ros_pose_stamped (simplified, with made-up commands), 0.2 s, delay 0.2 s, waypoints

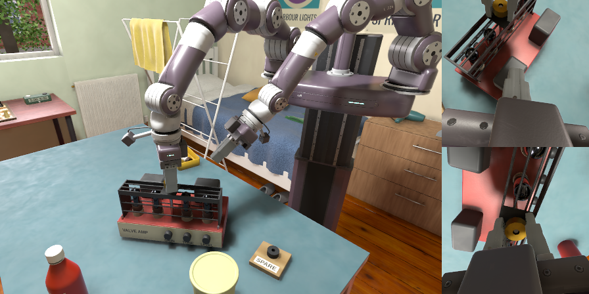R 557 -320 176, 1 -1 -100, 72 70 0, 30. L 430 -251 209, 50 -51 -70, -71 -70 1, 0. Base. Camera 1017 51 573, -80 -39 -45, -45 90 1
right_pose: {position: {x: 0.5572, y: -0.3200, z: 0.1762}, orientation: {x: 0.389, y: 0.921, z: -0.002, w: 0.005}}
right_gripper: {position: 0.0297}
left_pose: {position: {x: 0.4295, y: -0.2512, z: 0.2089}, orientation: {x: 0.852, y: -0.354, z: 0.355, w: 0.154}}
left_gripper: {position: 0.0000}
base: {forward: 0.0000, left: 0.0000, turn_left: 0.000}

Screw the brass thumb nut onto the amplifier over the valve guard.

right_pose: {position: {x: 0.5570, y: -0.3201, z: 0.1727}, orientation: {x: 0.760, y: 0.650, z: 0.002, w: 0.004}}
right_gripper: {position: 0.0235}
left_pose: {position: {x: 0.4296, y: -0.2510, z: 0.2086}, orientation: {x: 0.852, y: -0.354, z: 0.353, w: 0.153}}
left_gripper: {position: 0.0005}
base: {forward: 0.0001, left: 0.0001, turn_left: 0.000}
